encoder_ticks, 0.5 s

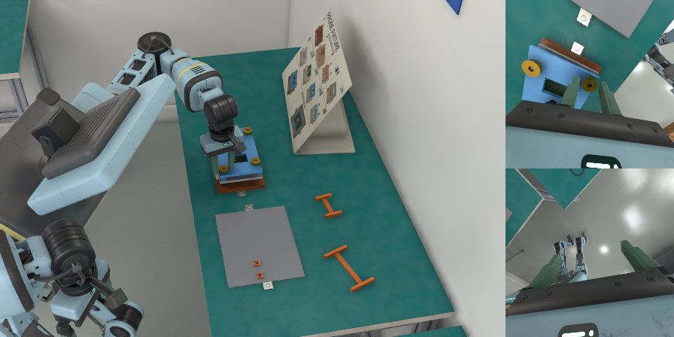R joints 29 131 36 121 142 -91 46, 328 -281 347, 0 0 -100, 0 -100 0, 110. L joints 90 96 -60 134 91 -88 -9, 331 416 88, 0 0 -100, -75 -66 0, 36. Torso joints 361. Base. Camera 785 -789 1337, -21 68 -70, 96 29 0
2374,3543,2463,3425,3660,1010,2575,110,3068,3136,1364,3574,3088,1052,1942,36,361,0,0,2048

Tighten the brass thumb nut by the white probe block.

2374,3543,2463,3425,3660,1010,2575,110,3034,3136,1397,3572,3090,1052,2658,37,361,0,0,2048
